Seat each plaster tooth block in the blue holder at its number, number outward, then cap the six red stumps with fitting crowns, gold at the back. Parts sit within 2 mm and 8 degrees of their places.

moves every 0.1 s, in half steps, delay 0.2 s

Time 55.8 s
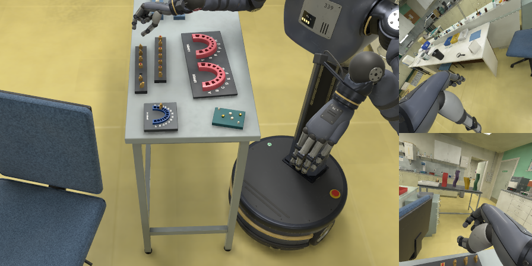C549 R456759597448579467417463541012t515528624i515565626m506543574r490540566l479539560e560760650 L571714424500600500573500568096t515512623i521394624m504394625r487393622l472396602e647720438

R539498510489494466500e492498501
R542494506497488469500e490496502
R541492508509478471500e481492507
R532490513522470477500e472486512
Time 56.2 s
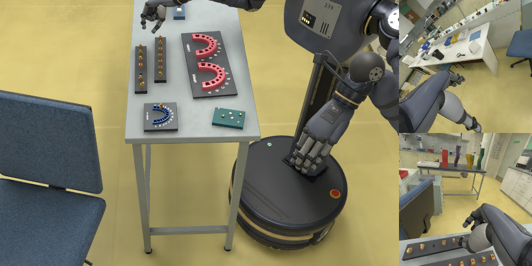C549 R465759600471586459410490542012t515528624i515565626m506543574r490540566l479539560e559760650 L571714424500600500573500568096t515512623i521394624m504394625r487393622l472396602e647720438

R519490519531468485500e465482515
R509490522534470489500e465482515
R503490521531472493500e468482511
R499490518529474496500e472484510
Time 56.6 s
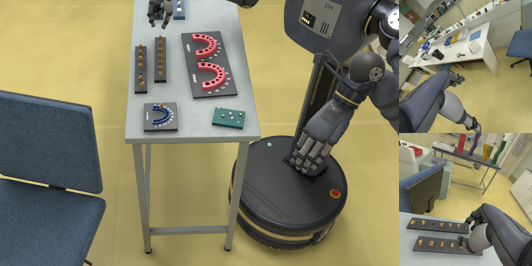C549 R472757603492595471402498521012t515528624i515565626m506543574r490540566l479539560e554758652 L571714424500600500573500568096t515512623i521394624m504394625r487393622l472396602e647720438

R499490518527478498500e476486510
R498490516523482497500e478486509
R498492514516486498500e483488505
R498494510512490498500e487492504
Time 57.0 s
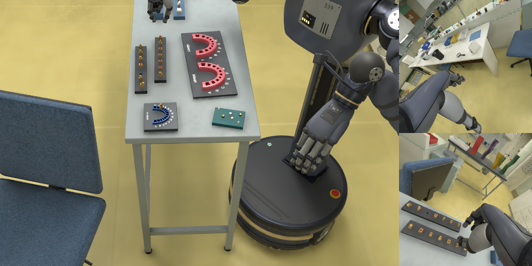C549 R472755609499600492400499501012t515528624i515565626m506543574r490540566l479539560e547754655 L571714424500600500573500568096t515512623i521394624m504394625r487393622l472396602e647720438

R499496508510492498500e490494502
R499496504
R500498502502498500500
hold
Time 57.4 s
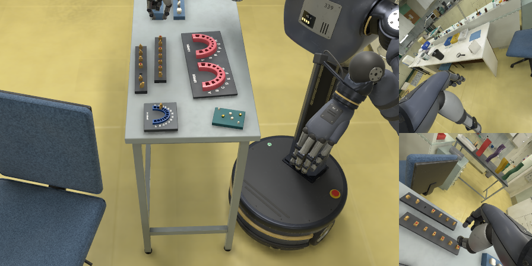C549 R472754611500600500400500495012t515528624i515565626m506543574r490540566l479539560e545753655 L571714424500600500573500568096t515512623i521394624m504394625r487393622l472396602e647720438

R500500500
hold
R500504500
R502522500
R502544500
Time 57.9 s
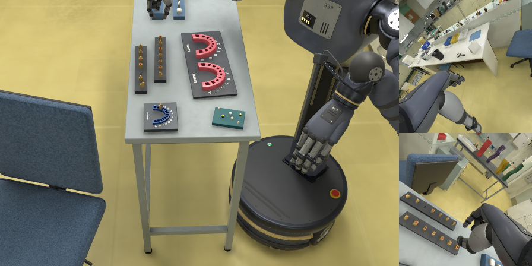C549 R471754611500600500400500495012t515528624i515565626m506543574r490540566l479539560e545752655 L571714424500600500573500568096t515512623i521394624m504394625r487393622l472396602e647720438

R500560500
R500570500
R500570500
R500566500
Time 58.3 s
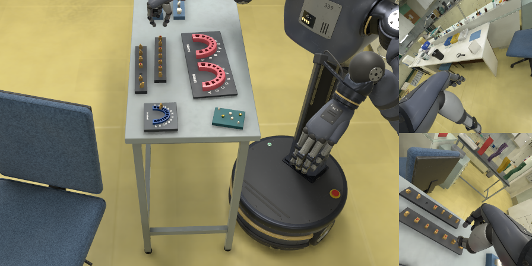C549 R471764611500600500400500495012t515528624i515565626m506543574r490540566l479539560e550755654 L571714424500600500573500568096t515512623i521394624m504394625r487393622l472396602e647720438

R500556500
R502548500
R502540500500502500500
R500532500
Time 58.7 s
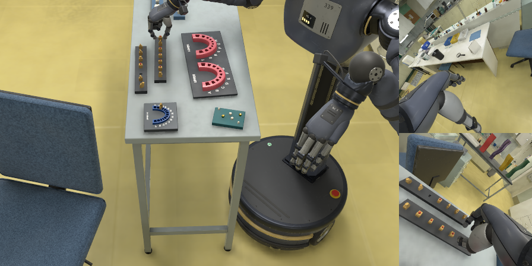C549 R472778611500600500400500495012t515528624i515565626m506543574r490540566l479539560e559759652 L571714424500600500573500568096t515512623i521394624m504394625r487393622l472396602e647720438

R500518500
hold
hold
hold
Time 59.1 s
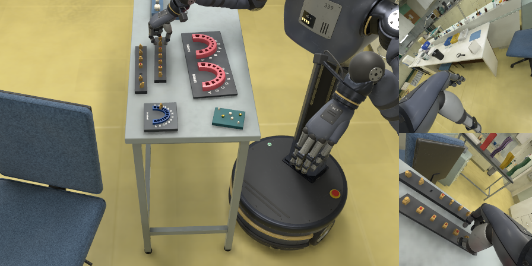C549 R472784611500600500400500496012t515528624i515565626m506543574r490540566l479539560e562760651 L571714424500600500573500568096t515512623i521394624m504394625r487393622l472396602e647720438

R499508496
R499516492500498500500
R499518492
R501518494
R501518496
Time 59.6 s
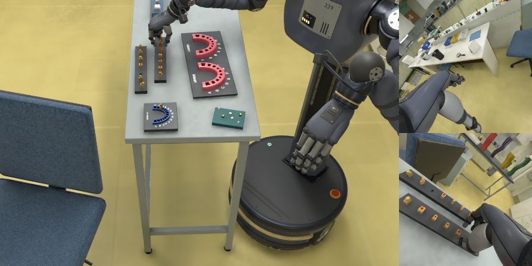C549 R472785610500600500400500495012t515528624i515565626m506543574r490540566l479539560e562760650 L571714424500600500573500568096t515512623i521394624m504394625r487393622l472396602e647720438

R500516500
R500510500
R500506500
R500504500
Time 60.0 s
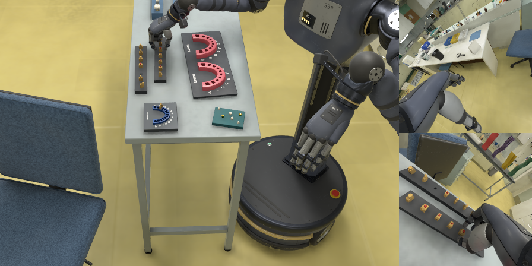C549 R472789609500600500400500495012t515528624i515565626m506543574r490540566l479539560e563761649 L571714424500600500573500568096t515512623i521394624m504394625r487393622l472396602e647720438

hold
hold
Rt500505500i501495500
Ri501494500
Rt499505500
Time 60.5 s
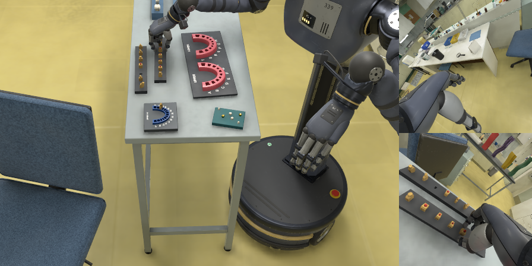C549 R472790609500600500400500495012t515528624i515565626m506543574r490540566l479539560e564762649 L571714424500600500573500568096t515512623i521394624m504394625r487393622l472396602e647720438

Rt500503499i500495499
R500500500t500510497i501489496m500500498r500500498l500500498
R500498500t502516495i503483494m500500497r500500497l501500497
R500492500i502485495m500500497
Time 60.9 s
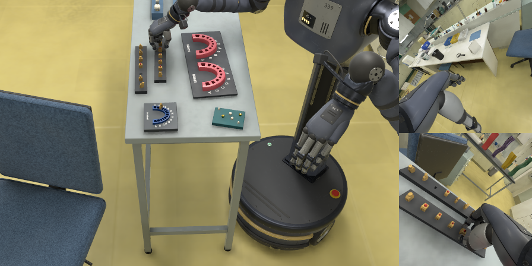C549 R472790609500600500400500495004t515533624i516560626m506544574r490540566l479539560e564762649 L571714424500600500573500568096t515512623i521394624m504394625r487393622l472396602e647720438

R500484500m500500497r500500497l501501497
R500480500t502513496i502487495m500500497r500500497e495492509
R500486500t501511496i502490496m500500497l500500498e495494507
Rt501508497i502492497m500500497r500500497l500500498e499498504
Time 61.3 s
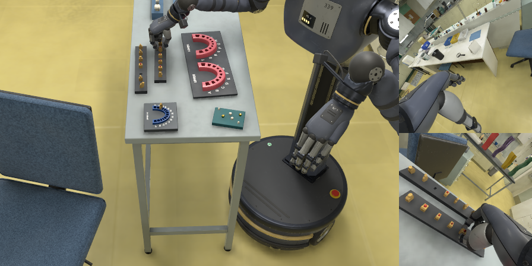C549 R472788609500600500400500495002t515534624i516558625m506544571r490540563l479539556e563761649 L571714424500600500573500568096t515512623i521394624m504394625r487393622l472396602e647720438

Rt501507498i501494498m500500497l500500498
Rt501508498i501492498m500500497r500501497l500501498
R500498500500498500500t501510497i501491497m500500497l500501498
R500484498500488502500t501508498i501492497m500500497
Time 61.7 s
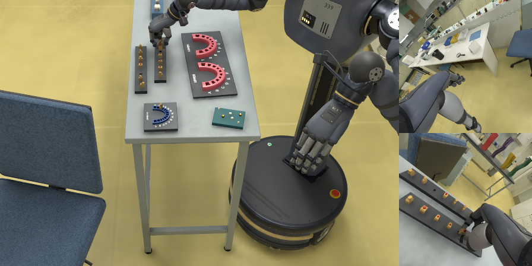C549 R472786609500600500400500495002t515534624i517558625m506544567r491540559l479540553e562760650 L571714424500600500573500568096t515512623i521394624m504394625r487393622l472396602e647720438

R501468496500478502500t500506499i500494498m500501498r499501499l500501499
R500456486500470502500t500505499i500495499m500501500r499502499l500501500
R500450472500466502500t500505499i500496499m500500501r499501500l500500501
R502454450500464500500t501504499m500500502r500500501
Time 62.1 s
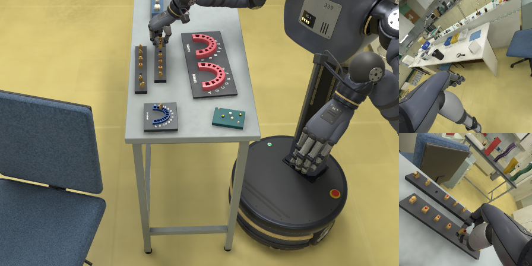C549 R472783608499600500401499486003t515534624i516558625m506544563r490541557l479541552e561758653 L571714424500600500573500568096t515512623i521394624m504394625r487393622l472396602e647720438

R501462429500464500500m500499503r500500502l500499502
R502474409498464502500t501503499i501496499r500500502
R502484395498464502500m500500502r500500502l501499502
R501492387500466502500m500500502
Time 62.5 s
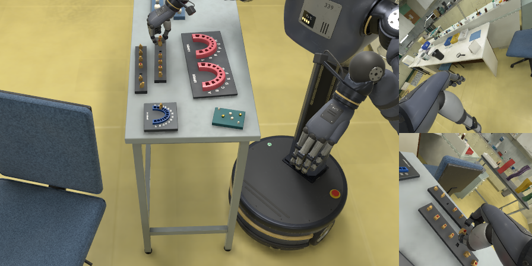C549 R472773596498600500409498458003t515534624i516559626m507544566r490542558l478541553e549753656 L571714424500600500573500568096t515512623i521394624m504394625r487393622l472396602e647720438

R502498383498466500500i500497499
R502500383498464500500r500500501
R501500387498464502500l500500501
R502500393498464502500t500503499
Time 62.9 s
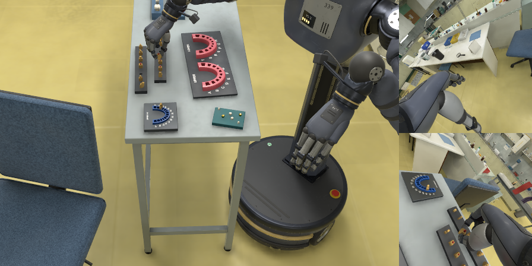C549 R472771574498600499421498438003t515533624i516559626m507544568r490542560l479540555e536752651 L571714424500600500573500568096t515512623i521394624m504394625r487393622l472396602e647720438

R503500399496464501500m500500501
R502500409496464501500
R503504417496464499500
R501512427496464499500
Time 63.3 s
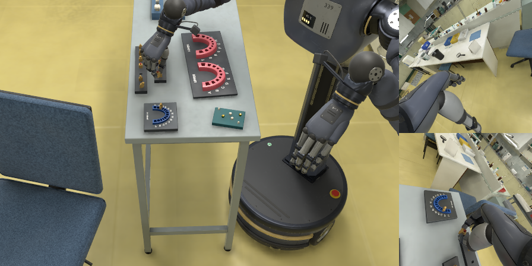C549 R473772551497600498441497419003t515533624i516559625m507544568r490542561l479540555e521751639 L571714424500600500573500568096t515512623i521394624m504394625r487393622l472396602e647720438

R501518439496464501500
R500526458498466502500
R500532472498468500500
R500534486498476500500
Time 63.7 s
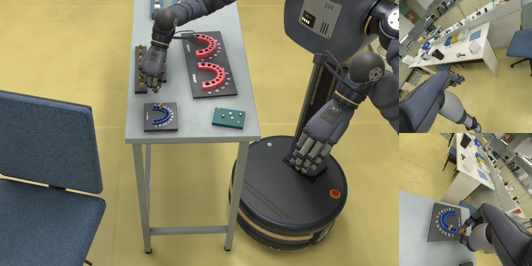C549 R473774535498600496465496407003t515533624i516559625m507544569r490542561l479540555e514752628 L571714424500600500573500568096t515512623i521394624m504394625r487393622l472396602e647720438

R499528496498488500500
R500516500498496500500
hold
R502500500
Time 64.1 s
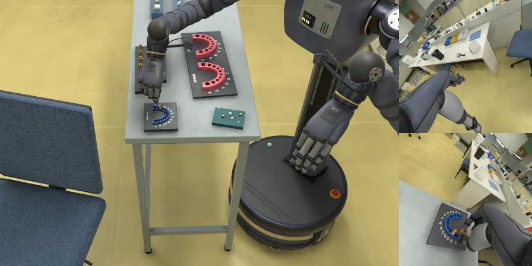C549 R473781532499600495482495402003t515533624i516559625m507544569r490542561l479540555e513752625 L571714424500600500573500568096t515512623i521394624m504394625r487393622l472396602e647720438

hold
R500502500
R500508498504502501500
R502514498506504499500
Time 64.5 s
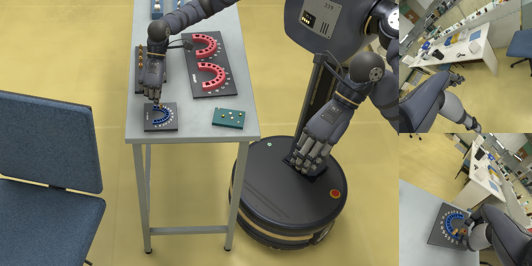C549 R473781531499600494482494402003t515533624i516559625m507544569r490542561l479540555e513753626 L571714424500600500573500568096t515512623i521394624m504394625r487393622l472396602e647720438

R502514498504504499500
R502514498
R502510500
R500506500
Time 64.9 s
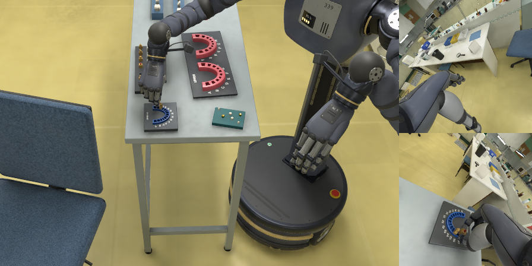C549 R474784531499600497480497402003t515533624i516559625m507544569r490542561l479540555e513753624 L571714424500600500573500568096t515512623i521394624m504394625r487393622l472396602e647720438

R500504500
hold
hold
hold
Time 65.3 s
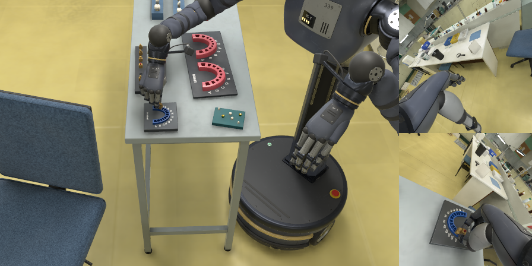C549 R474785531499600497480497402003t515533624i516559625m507544569r490542561l479540555e514754624 L571714424500600500573500568096t515512623i521394624m504394625r487393622l472396602e647720438

hold
R500502500
R500504500
R500504500
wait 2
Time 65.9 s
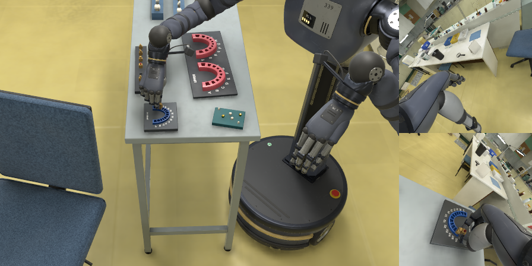C549 R474786531499600497480497402003t515533624i516559625m507544569r490542561l479540555e514754624 L571714424500600500573500568096t515512623i521394624m504394625r487393622l472396602e647720438

hold
R502502500
R500504500
hold
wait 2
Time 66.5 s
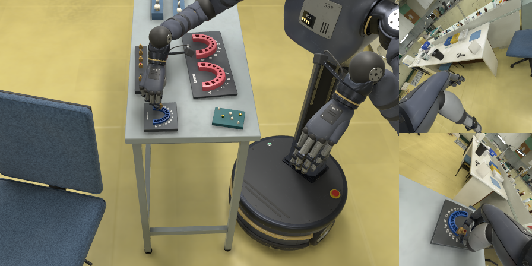C549 R474787531499600497480497402003t515533624i516559625m507544569r490542561l479540555e514754624 L571714424500600500573500568096t515512623i521394624m504394625r487393622l472396602e647720438

R502502500
R502504502
R500504502
R500504500
R500504500
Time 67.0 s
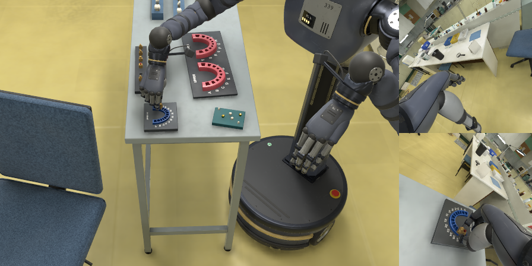C549 R474787531499600497480497402003t515533624i516559625m507544569r490542561l479540555e514754625 L571714424500600500573500568096t515512623i521394624m504394625r487393622l472396602e647720438

hold
hold
hold
Rt499501500i500498500
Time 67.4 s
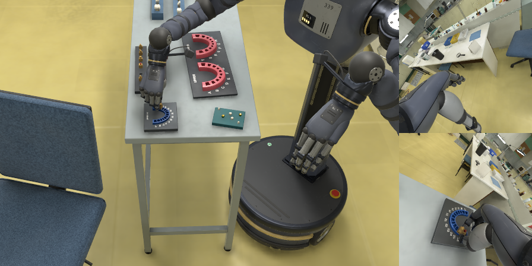C549 R474788531499600497480497402003t515533624i516559625m507544569r490542561l479540555e515755625 L571714424500600500573500568096t515512623i521394624m504394625r487393622l472396602e647720438

Rt500499500i500499500
Rt500498500i500501500
Rt501497500i500503500
Rt500496500i499504500
Rt500498500i499504500
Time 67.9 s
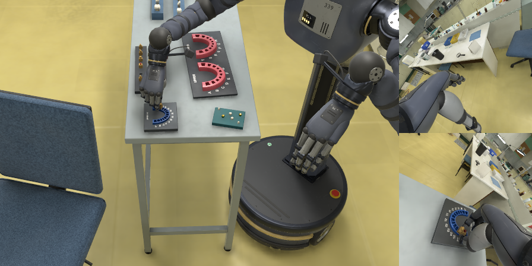C549 R474788531499600497480497402005t515532624i516560626m507544569r490542561l479540555e515755625 L571714424500600500573500568096t515512623i521394624m504394625r487393622l472396602e647720438

Rt500499500i500504500m500500502r500500502l500500502
Rt500499500
Rm500500502r500500502
Rm500500502r500500502l500500502
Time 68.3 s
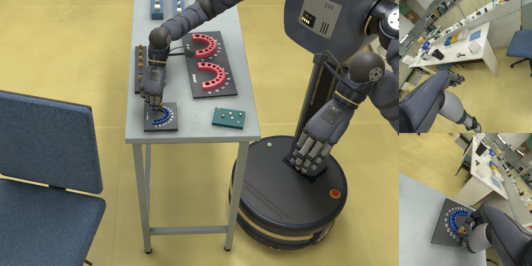C549 R474788531499600497480497402010t515529624i515565626m507544570r490542562l478540556e515755625 L571714424500600500573500568096t515512623i521394624m504394625r487393622l472396602e647720438

Rm500500502
Rm499500502
Rr500499501
Rm500500501l501499501
Rr500499501
R500492500r500499501
R500478500
R499460504500506500500
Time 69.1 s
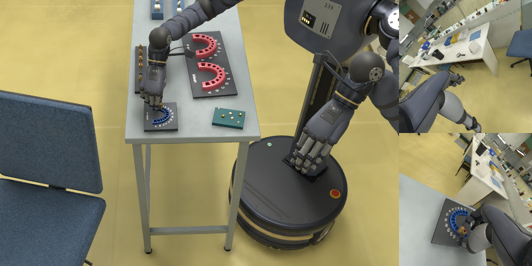C549 R474788531499600497480497402012t515528624i516566626m506544574r490541565l479539560e515754625 L571714424500600500573500568096t515512623i521394624m504394625r487393622l472396602e647720438

R500446510500516500500e495494503
R500442528502526500500
R500450555502532500500
R497464585500534498500
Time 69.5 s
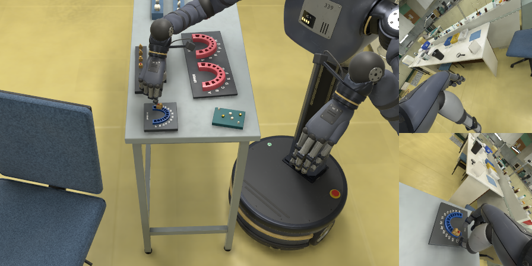C549 R474779533499600497472497404012t515528624i516566626m507544574r490540566l479539560e513753625 L571714424500600500573500568096t515512623i521394624m504394625r487393622l472396602e647720438

R498480607500532498500
R498490621502532500500e554478593
R497496625502534500500e572486584
R497500627500534498500e582494571
